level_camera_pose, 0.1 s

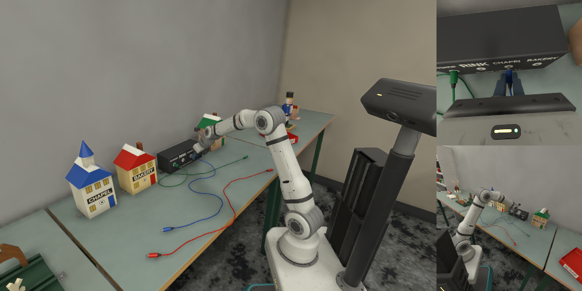R -126 614 1163, -47 80 36, 61 0 80, 13. Base. Camera 673, 1 42 91, 100 -2 0
R468654541453580536561500580013 B500500500

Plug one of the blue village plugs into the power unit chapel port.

R467654542453580536561500580000
